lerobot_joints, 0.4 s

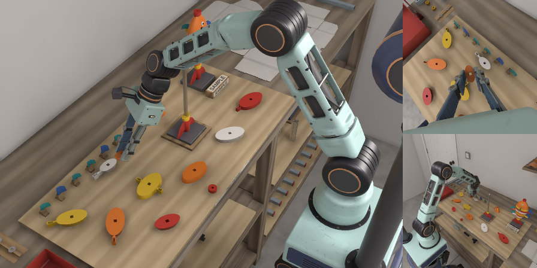R joints -2 30 -1 100 39 40 -85, 600 119 127, 25 40 -88, 85 -53 0, 25. Torso joints 354. Base. Camera -76 821 1121, 37 -61 -70, -85 -52 0
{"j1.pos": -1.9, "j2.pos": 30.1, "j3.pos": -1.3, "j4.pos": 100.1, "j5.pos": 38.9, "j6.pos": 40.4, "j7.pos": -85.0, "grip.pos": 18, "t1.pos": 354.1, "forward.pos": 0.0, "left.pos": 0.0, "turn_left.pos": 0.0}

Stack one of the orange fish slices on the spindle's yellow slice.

{"j1.pos": -9.3, "j2.pos": 22.3, "j3.pos": -8.0, "j4.pos": 104.2, "j5.pos": 35.3, "j6.pos": 36.1, "j7.pos": -63.8, "grip.pos": 15, "t1.pos": 354.1, "forward.pos": -0.1, "left.pos": 0.1, "turn_left.pos": 0.0}
